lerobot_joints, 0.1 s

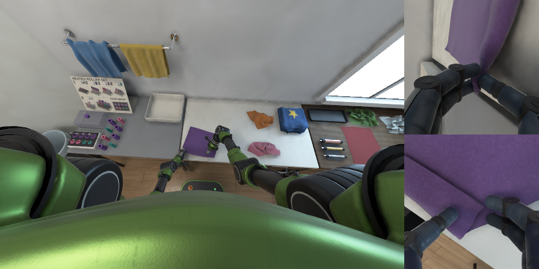R joints -16 12 50 35 -88 49, 409 -55 814, -4 3 -100, 74 -67 -5, 32, tips 0 -25 146, 12 24 147, -12 24 146. L joints -1 -22 75 21 -34 -27, 388 159 826, 85 -27 -45, -47 0 -88, 0, tips 0 16 143, 12 1 145, -12 0 146. Torso joints 843. Base. Head 3 66. Camera 92 3 1826, 41 2 -91, 5 -100 0
{"right_j1.pos": -16.0, "right_j2.pos": 12.4, "right_j3.pos": 49.8, "right_j4.pos": 35.3, "right_j5.pos": -88.4, "right_j6.pos": 48.9, "right_grip.pos": 26, "right_thumb_x.pos": 0.0, "right_thumb_y.pos": -25.3, "right_thumb_z.pos": 145.9, "right_index_x.pos": 11.5, "right_index_y.pos": 24.0, "right_index_z.pos": 146.6, "right_middle_x.pos": -11.5, "right_middle_y.pos": 23.9, "right_middle_z.pos": 146.3, "left_j1.pos": -0.7, "left_j2.pos": -21.7, "left_j3.pos": 75.4, "left_j4.pos": 20.8, "left_j5.pos": -34.3, "left_j6.pos": -27.0, "left_grip.pos": 0, "left_thumb_x.pos": 0.0, "left_thumb_y.pos": 15.5, "left_thumb_z.pos": 142.6, "left_index_x.pos": 11.5, "left_index_y.pos": 1.4, "left_index_z.pos": 144.8, "left_middle_x.pos": -11.5, "left_middle_y.pos": -0.2, "left_middle_z.pos": 146.1, "t1.pos": 843.1, "forward.pos": 0.0, "left.pos": 0.0, "turn_left.pos": 0.0, "pan.pos": 2.8, "tilt.pos": 65.9}

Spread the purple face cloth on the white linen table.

{"right_j1.pos": -16.1, "right_j2.pos": 13.5, "right_j3.pos": 46.8, "right_j4.pos": 35.3, "right_j5.pos": -86.7, "right_j6.pos": 47.7, "right_grip.pos": 26, "right_thumb_x.pos": 0.0, "right_thumb_y.pos": -25.2, "right_thumb_z.pos": 145.4, "right_index_x.pos": 11.5, "right_index_y.pos": 23.6, "right_index_z.pos": 146.2, "right_middle_x.pos": -11.5, "right_middle_y.pos": 23.7, "right_middle_z.pos": 146.3, "left_j1.pos": -0.7, "left_j2.pos": -21.7, "left_j3.pos": 75.4, "left_j4.pos": 20.8, "left_j5.pos": -34.3, "left_j6.pos": -27.0, "left_grip.pos": 0, "left_thumb_x.pos": 0.0, "left_thumb_y.pos": -3.2, "left_thumb_z.pos": 133.7, "left_index_x.pos": 11.5, "left_index_y.pos": 16.1, "left_index_z.pos": 136.5, "left_middle_x.pos": -11.5, "left_middle_y.pos": 17.1, "left_middle_z.pos": 135.7, "t1.pos": 843.1, "forward.pos": -0.1, "left.pos": 0.2, "turn_left.pos": 0.0, "pan.pos": 2.8, "tilt.pos": 65.9}
